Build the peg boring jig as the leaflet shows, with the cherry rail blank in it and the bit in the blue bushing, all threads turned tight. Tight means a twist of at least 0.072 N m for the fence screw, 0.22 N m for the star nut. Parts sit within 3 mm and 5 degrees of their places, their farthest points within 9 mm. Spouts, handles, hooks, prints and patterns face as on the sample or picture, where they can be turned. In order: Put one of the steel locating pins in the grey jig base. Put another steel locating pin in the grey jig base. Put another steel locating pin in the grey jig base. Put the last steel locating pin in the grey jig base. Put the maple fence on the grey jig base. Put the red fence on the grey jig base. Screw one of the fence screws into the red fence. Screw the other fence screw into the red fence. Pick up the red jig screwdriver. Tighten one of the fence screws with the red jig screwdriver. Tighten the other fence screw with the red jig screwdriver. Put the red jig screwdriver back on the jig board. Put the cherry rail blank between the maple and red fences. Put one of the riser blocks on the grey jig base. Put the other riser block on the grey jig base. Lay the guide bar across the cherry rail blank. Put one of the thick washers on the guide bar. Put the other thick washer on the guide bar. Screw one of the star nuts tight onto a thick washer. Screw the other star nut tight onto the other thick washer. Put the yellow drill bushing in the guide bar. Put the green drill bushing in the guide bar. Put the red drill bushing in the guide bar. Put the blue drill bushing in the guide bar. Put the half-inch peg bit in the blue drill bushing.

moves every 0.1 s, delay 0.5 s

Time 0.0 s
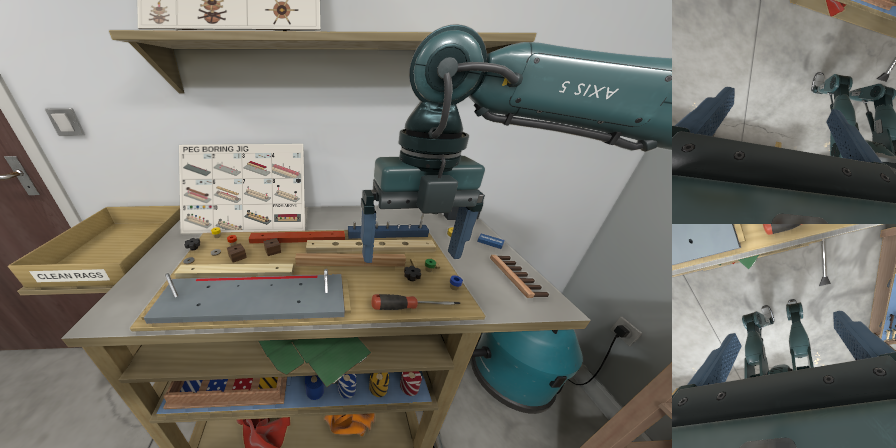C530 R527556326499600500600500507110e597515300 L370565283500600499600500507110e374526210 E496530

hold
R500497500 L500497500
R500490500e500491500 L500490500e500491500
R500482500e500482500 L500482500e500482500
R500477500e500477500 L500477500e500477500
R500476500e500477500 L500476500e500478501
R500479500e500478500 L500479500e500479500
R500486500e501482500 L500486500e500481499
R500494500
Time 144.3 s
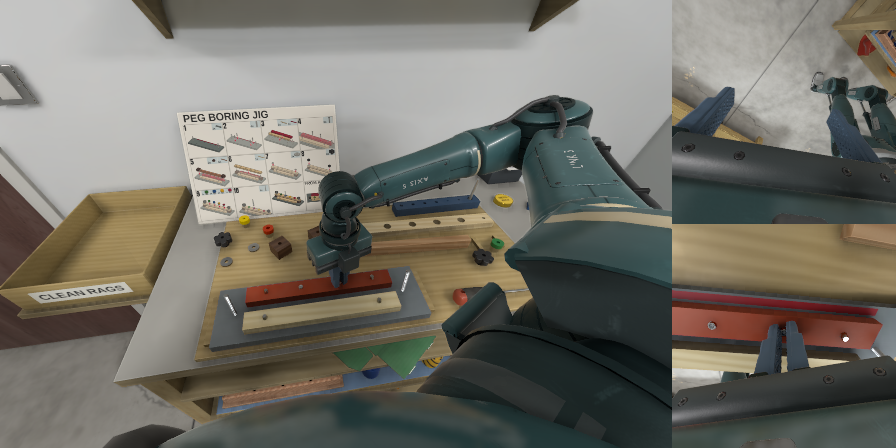C542 R503617334499600500593500537008e575543342 L363561206500600500581500559110e405522146 E464542

R500500500500558500500
R500500500500557500500
R500500500500557500500
R500500500500557500500e500501501
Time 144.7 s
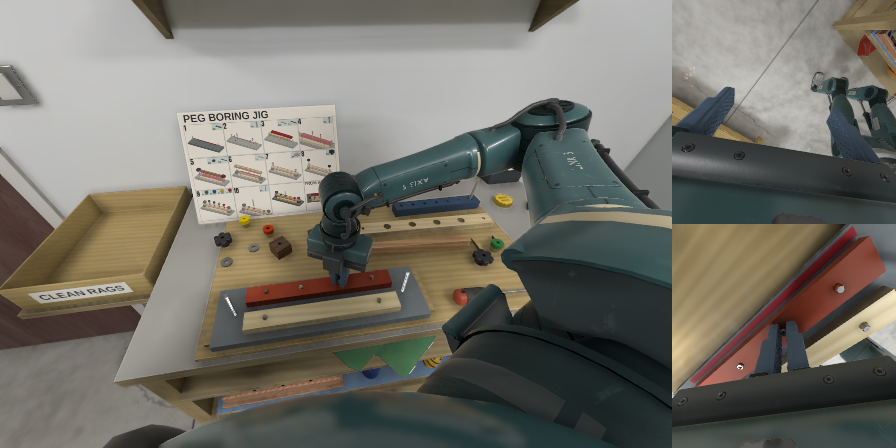C542 R503617334499600500590501456008e575543342 L363561206500600500581500559110e405522146 E464542

R500500500500558500500
R500500500500558500500
R500500500500557500500e500501501
R500500500500557500500
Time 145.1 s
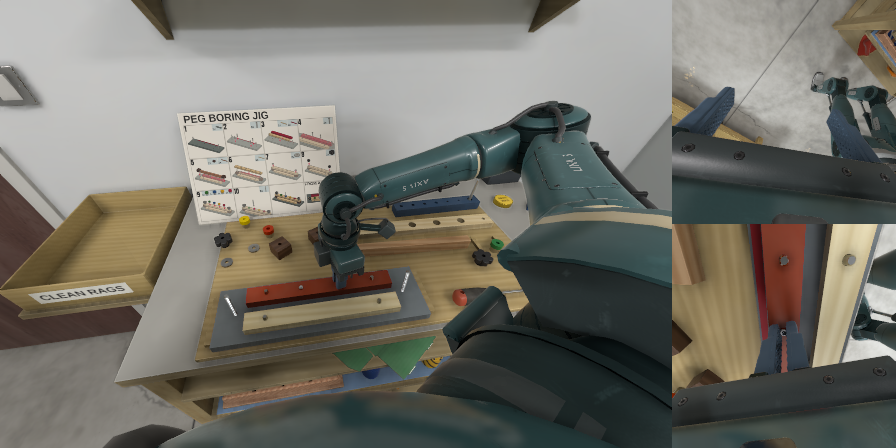C542 R503617334499600500528500404008e576544342 L363562206500600500581500559110e405522146 E464542

R500500500500557500500
R500500500500558500500
R500500500500558500500e501501500
R500500500500557500500
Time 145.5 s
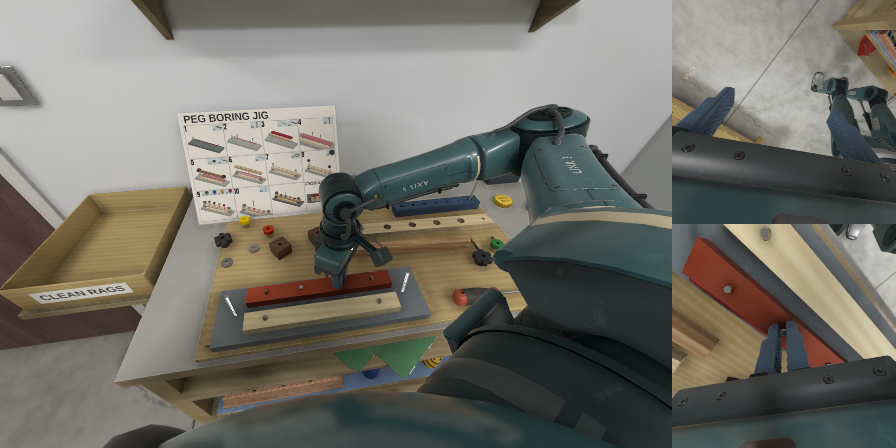C542 R503617334499600500447500415008e576545342 L363562206500600500581500559110e405522146 E464542

R500500500500557500500
R500500500500557500500e500501500
R500500500500558500500
R500500500500554500510
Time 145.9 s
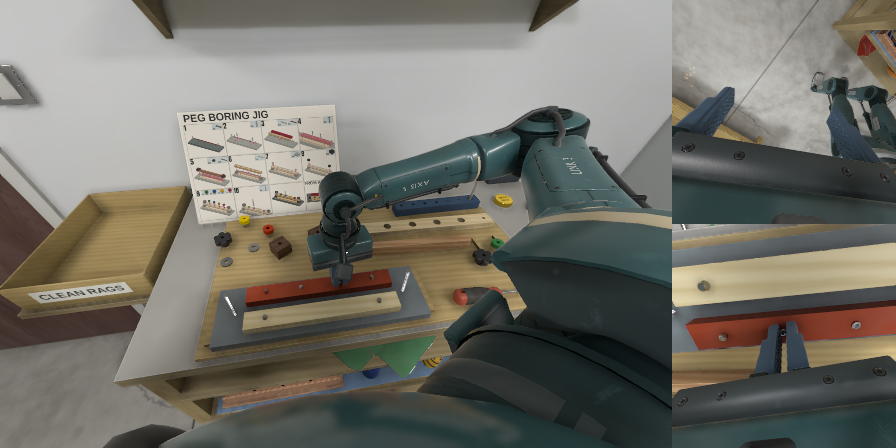C542 R503617334499600500402499481008e576546342 L363561206500600500581500559110e405522146 E464542

R500500500500534500507
R500500500500513500500
hold
hold
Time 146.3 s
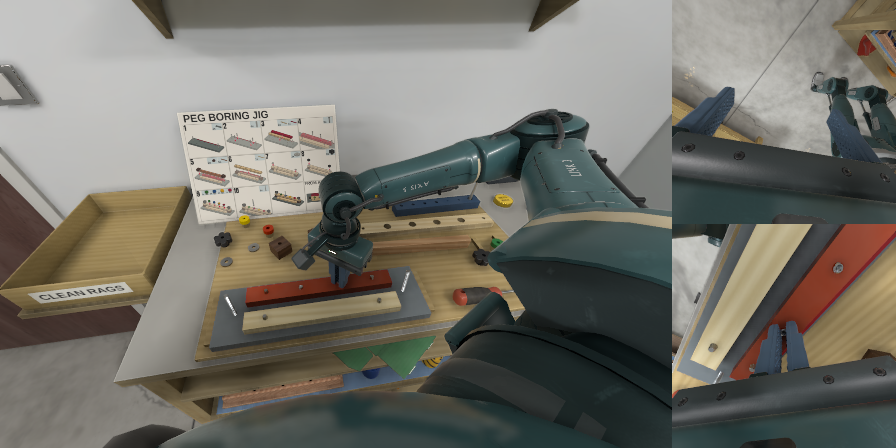C542 R503617334499600500420499560008e576547342 L363561206500600500581500559110e405522146 E464542

hold
R500500500500477500500e499495501
R500500500500454500500
R500500500500443500500
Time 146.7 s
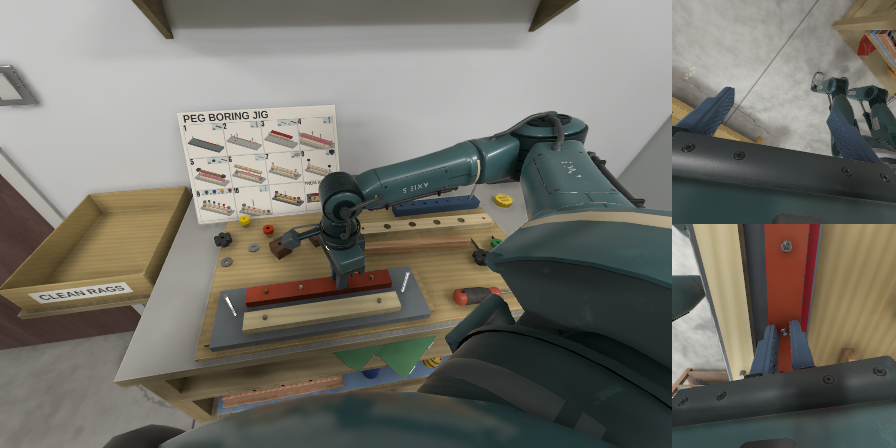C542 R503617334499600500460500592015e576547342 L363561206500600500581500559110e405522146 E464542

R500500500500443500500
R500500500500443500500
R500500500500443500500e499495501
R500500500500442500500
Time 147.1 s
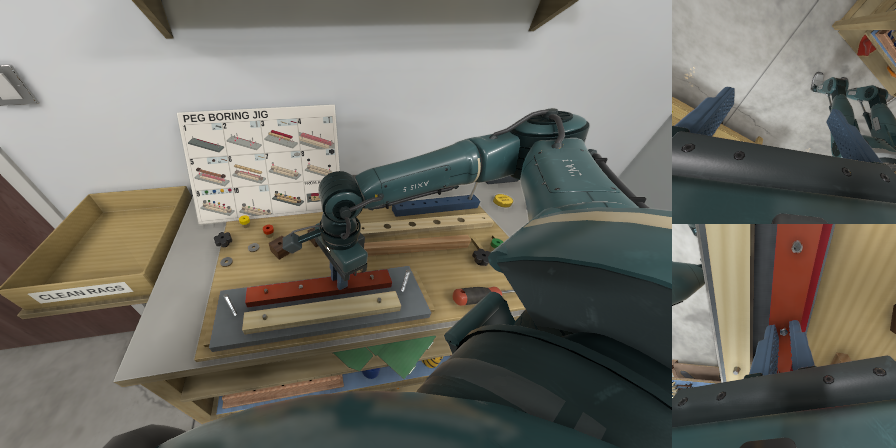C542 R503617334499600500441499581015e576546342 L363561206500600500581500559110e405522146 E464542

R500500500500442500500
R500500500500443500500
R500500500500443500500
R500500500500443500500e499497501
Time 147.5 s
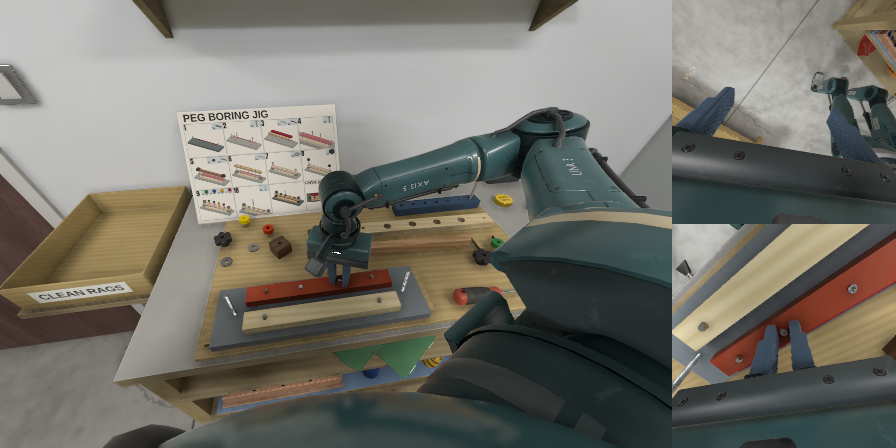C542 R503617334499600500401499511015e576546342 L363561206500600500581500559110e405522146 E464542

R500500500500443500500
R500500500500443500500
R500501500500442500500e500498501
R500500500500442500500
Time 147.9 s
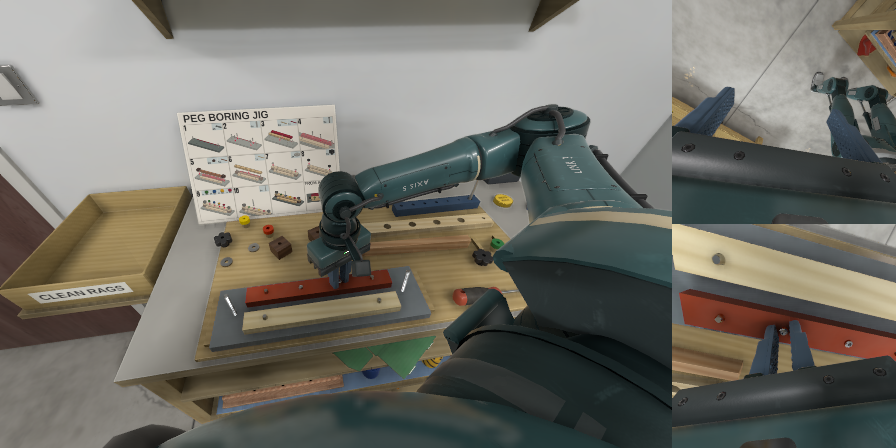C542 R503617334499600500425500434015e576545342 L363561206500600500581500559110e405522146 E464542

R500500500500443500500
R500500500500443500500
R500500500500443500500e500496500 Le501500500
R500500500500443500500
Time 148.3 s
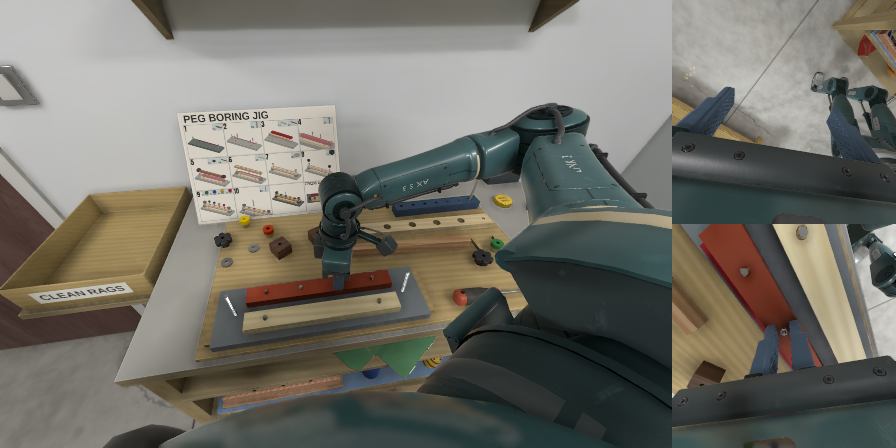C542 R503617334500600500498500400015e576545342 L363562206500600500581500559110e405522146 E464542

R501500500500443500500
R501500500500442500500
R500500500500442500500e498497500
R499500500500443500500
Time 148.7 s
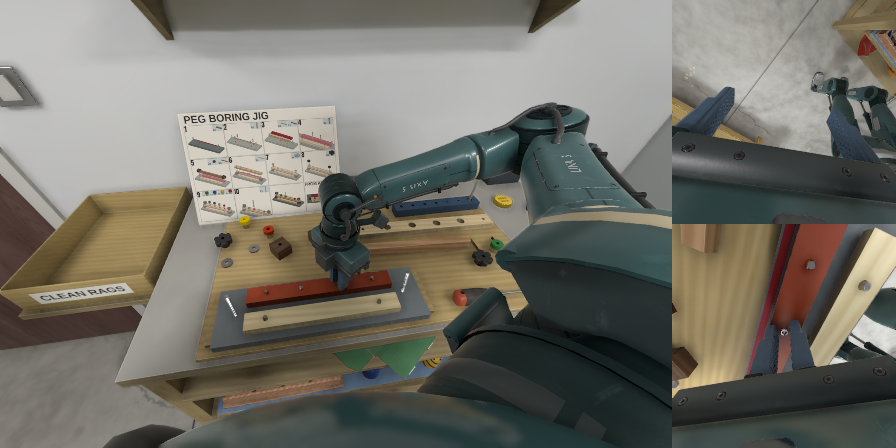C542 R503618334499600501573501431015e575545342 L363562206500600500581500559110e405522146 E464542

R499500501500443500500
R500500501500443500500e499498500
R501500500500443500500
R500500499500443500500
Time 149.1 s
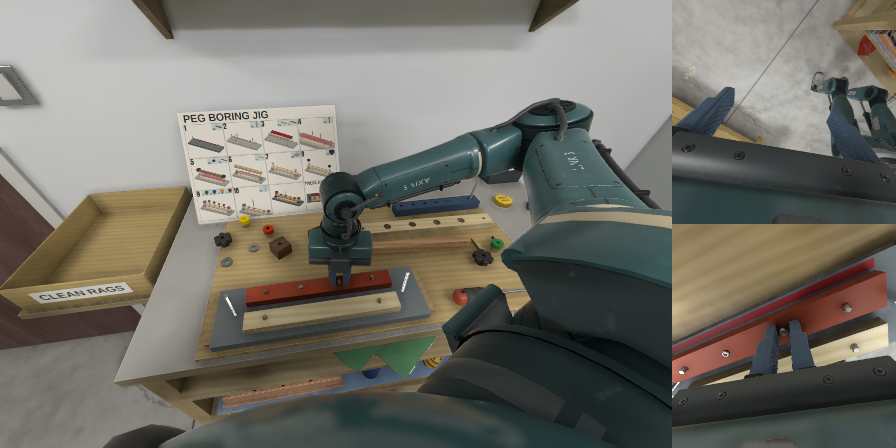C542 R503617334499600500600501508015e576543342 L363561206500600500581500559110e405521146 E464542

R500500500500446500500e497495501
R500500500500465500500 Le500498499
hold
hold
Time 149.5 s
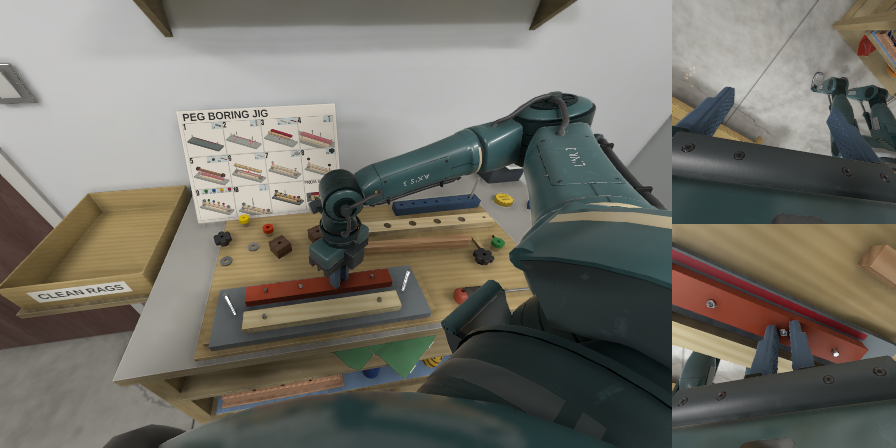C542 R503616335499600500562500579015e575541342 L363560206500600500581500559110e405521146 E464542

R500500500500500500485
hold
hold
hold
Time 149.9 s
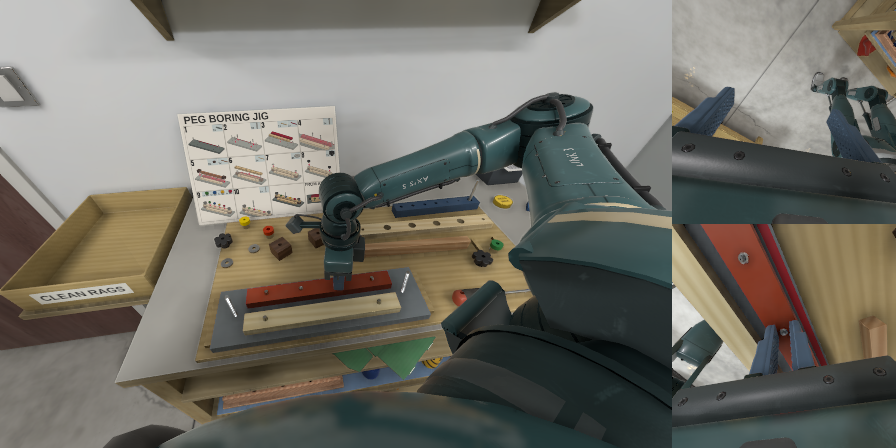C542 R503617334499600500504500600015e575541343 L363562206500600500581500559110e405521146 E464542

hold
R500500500
hold
hold
R500500500500523500500
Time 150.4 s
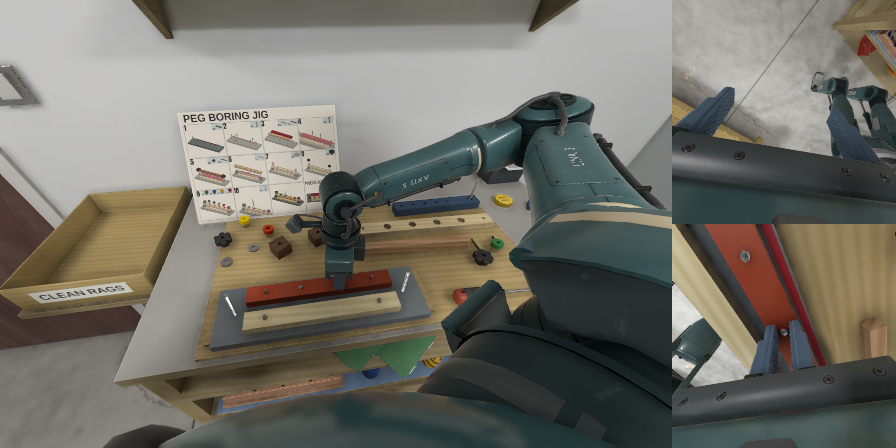C542 R503617334499600500504500600011e575541342 L363561206500600500581500559110e405522146 E464542

R500500500500547500500
R500500500500557500500e499499500
R500500500500557500500
R500500500500557500500
R500500500500557500500
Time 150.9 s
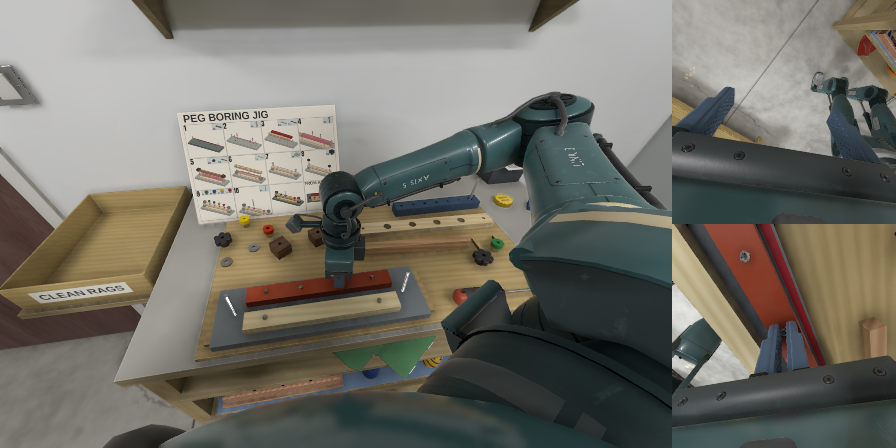C542 R503617334499600500507500600008e575541342 L363561206500600500581500559110e405522146 E464542

R500500500500557500500
R500500500500557500500e500500500
R500500500500558500500
R500500500500558500500
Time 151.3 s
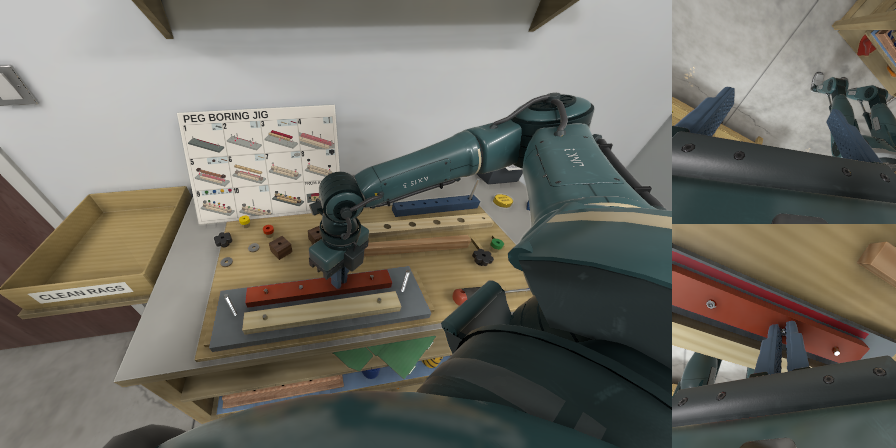C542 R503617334499600500577500563008e575542342 L363561206500600500581500559110e405522146 E464542

R500500500500557500500
R500500500500557500500e500501500
R500500500500558500500
R500500500500558500500
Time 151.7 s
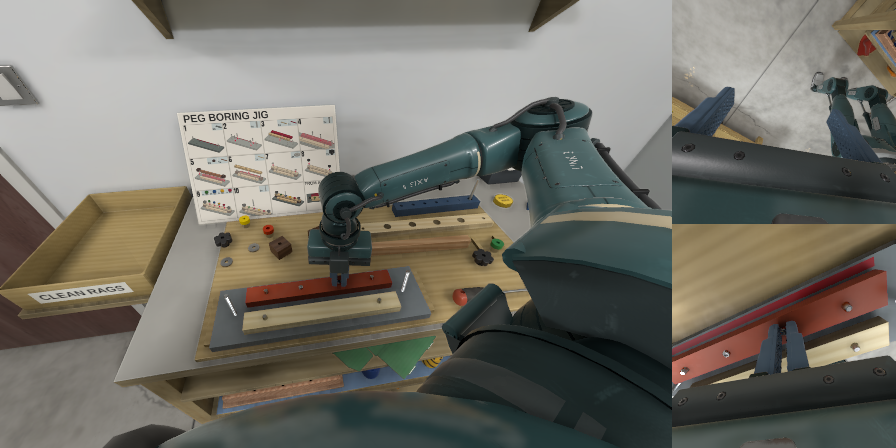C542 R503617334499600500599501486008e575543342 L363562206500600500581500559110e405522146 E464542

R500500500500557500500e500500500 Le501500500
R500500500500557500500
R500500500500557500500
R500500500500558500500
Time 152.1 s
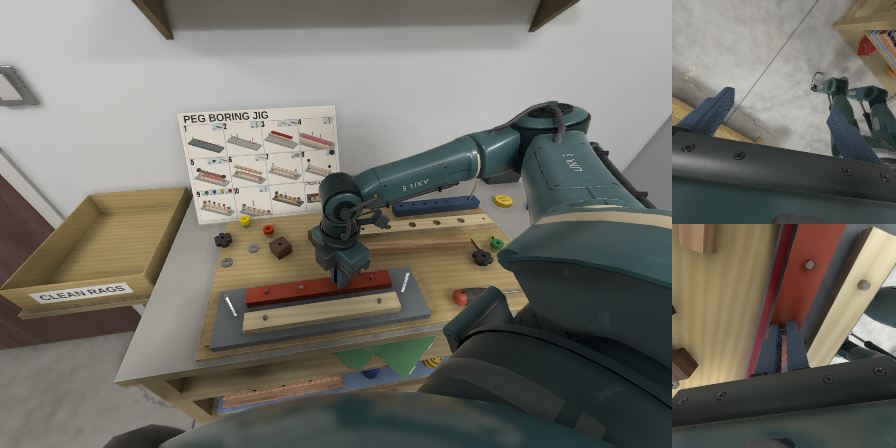C542 R503618334499600500556501417008e576544342 L363562206500600500581500559110e405522146 E464542

R500500500500558500500e501500501
R500500500500557500500
R500500500500557500500
R500500500500558500500
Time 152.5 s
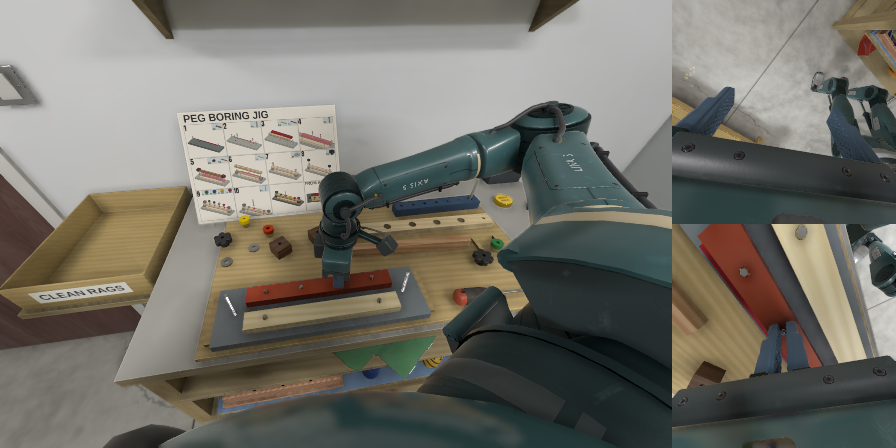C542 R503617334499600500477500403008e576544342 L363562206501600500581500559110e405521146 E464542

R500500500500558500500e501501500
R500500500500557500500
R500500500500557500500
R500500500500557500500e500501500
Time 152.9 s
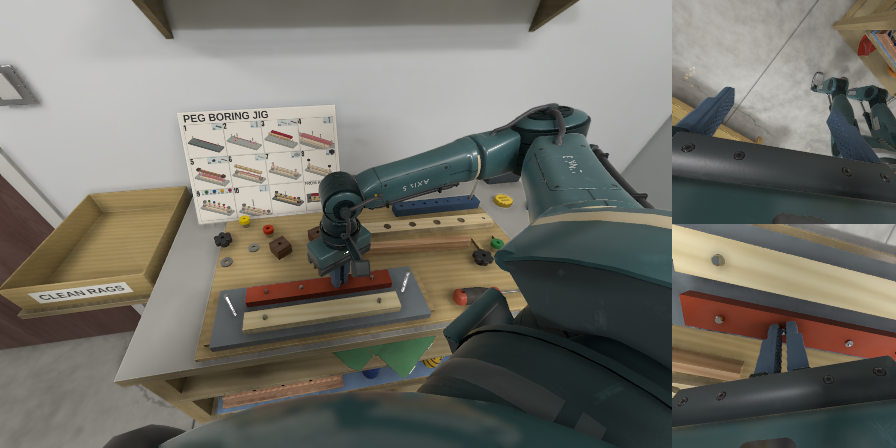C542 R503617334499600500412500452008e576545342 L363561206500600500581500559110e405521146 E464542

R500500500500558500500
R500500500500554500510
R500500500500534500507
R500500500500513500500
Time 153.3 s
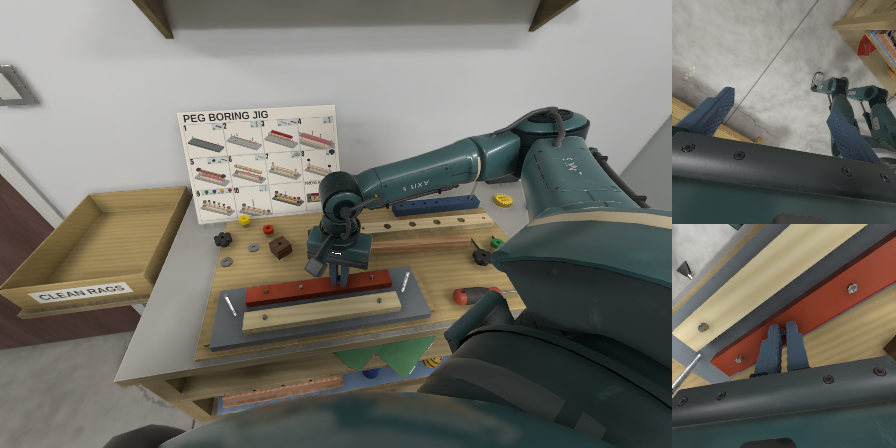C542 R503617334499600500405499532008e576546342 L363561206500600500581500559110e405521146 E464542

hold
hold
hold
R500500500500477500500e499495501
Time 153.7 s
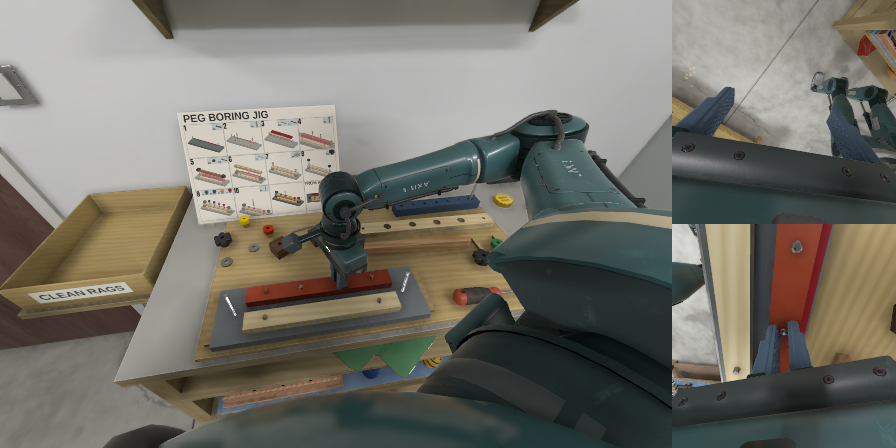C542 R503617334499600500456499590016e576547342 L363561206500600500581500559110e405521146 E464542

R500500500500454500500
R500500500500443500500
R500500500500443500500
R500500500500443500500
R500500500500443500500e499495501
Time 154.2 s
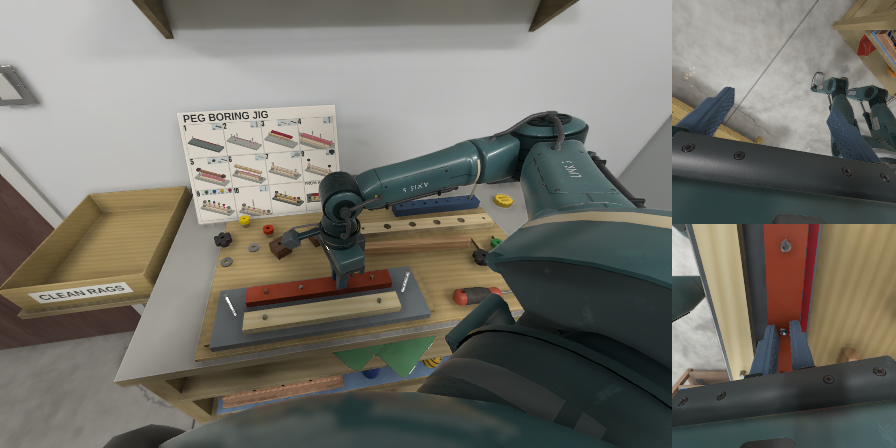C542 R503617334499600500460500592015e576547342 L363561206500600500581500559110e405521146 E464542

R500500500500443500500
R500500500500442500500
R500500500500442500500
R500500500500443500500
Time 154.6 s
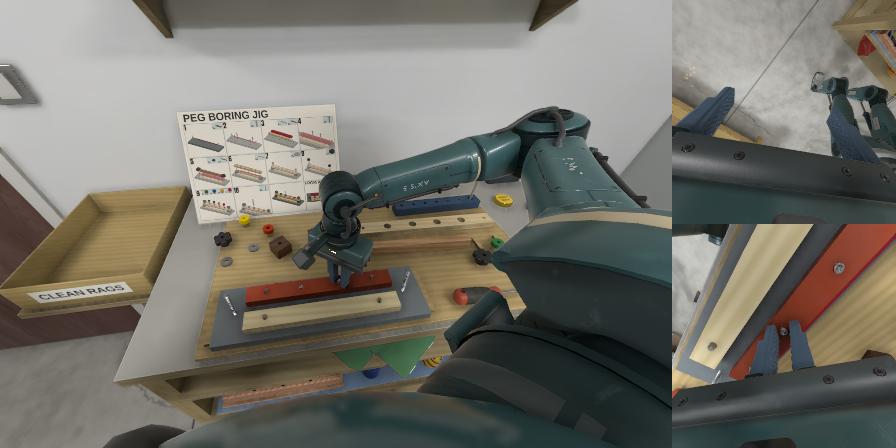C542 R503617334499600500409499541015e576546342 L363561206500600500581500559110e405521146 E464542

R500500500500443500500e499498501
R500500500500443500500
R500500500500443500500
R500500500500443500500e500497501
